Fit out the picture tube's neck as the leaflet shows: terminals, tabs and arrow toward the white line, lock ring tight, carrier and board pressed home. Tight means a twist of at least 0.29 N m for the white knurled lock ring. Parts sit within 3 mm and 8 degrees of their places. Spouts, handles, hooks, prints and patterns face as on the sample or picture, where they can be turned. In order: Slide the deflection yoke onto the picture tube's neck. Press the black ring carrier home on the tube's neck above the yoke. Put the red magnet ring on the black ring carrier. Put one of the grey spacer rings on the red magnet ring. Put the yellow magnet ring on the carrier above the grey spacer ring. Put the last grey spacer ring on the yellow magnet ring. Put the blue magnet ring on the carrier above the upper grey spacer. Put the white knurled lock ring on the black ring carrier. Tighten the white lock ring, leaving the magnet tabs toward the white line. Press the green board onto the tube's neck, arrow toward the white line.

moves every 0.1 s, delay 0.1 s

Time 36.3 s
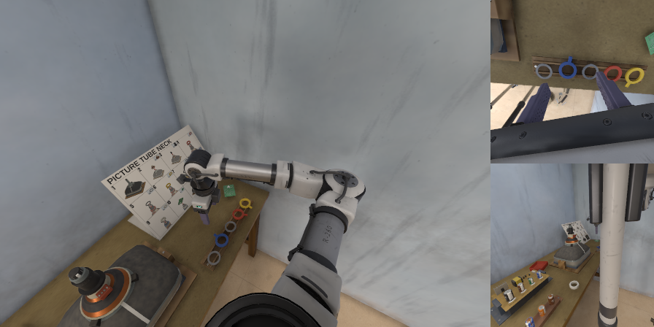C541 R474637348500600499513501599070e560579320 E513541

R533535532500488500500
R532535531500488500500
R530535530501489500500
R526534527501489500500
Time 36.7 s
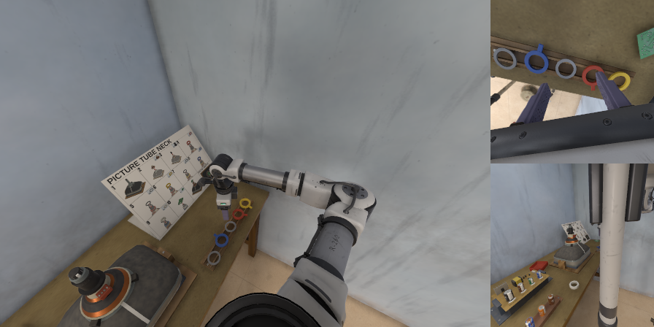C541 R487652360500600499497501600070e565585315 E513541

R522531521501489500500e503515494
R516527515500489500500
R509521509500492500500
R504514505
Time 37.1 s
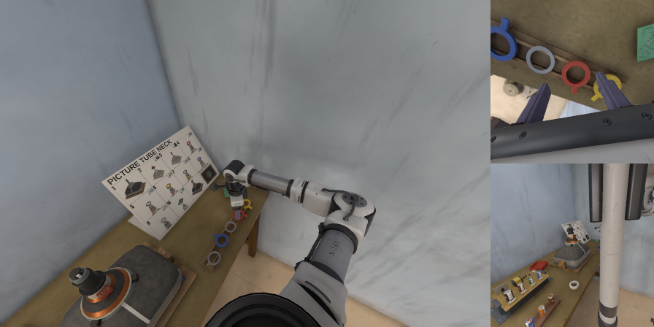C541 R494664367500600499483501599070e566590314 E513541

R501507502
hold
R500500500
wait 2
R500504500
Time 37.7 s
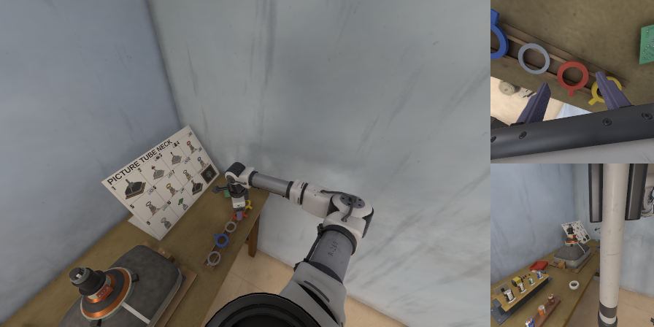C541 R494665368500600500482500598070e565591314 E513541

R500508501
R500511501
R501512501
R501512500
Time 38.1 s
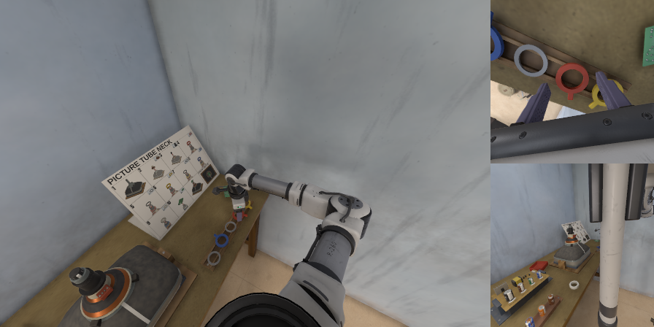C541 R495669368500600500482500598070e565593314 E513541

R500510500
R499507500
hold
R500502500
